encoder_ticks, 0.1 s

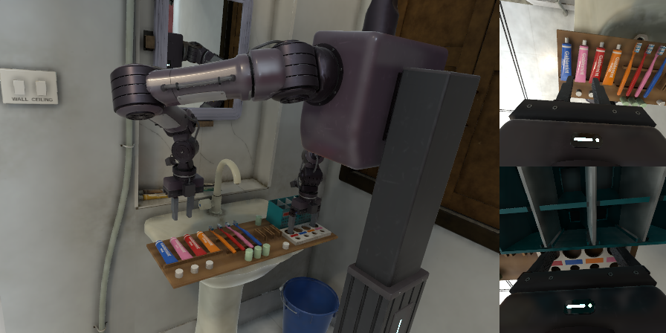R joints 70 39 -126 99 -44 -22 -33, 334 -187 27, 0 0 -100, -1 -100 0, 105. L joints 66 60 -94 103 -68 -17 -50, 406 278 142, 0 0 -100, 0 -100 0, 36. Torso joints 829. Base. Camera -432 693 623, 75 -58 -31, -58 -81 11
2843,2490,620,3178,1552,1793,1671,105,2802,2729,979,3220,1271,1857,1481,36,829,0,0,2048

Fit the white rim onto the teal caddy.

2844,2490,620,3179,1552,1794,1672,83,2802,2729,979,3220,1271,1857,1481,36,829,0,0,2048
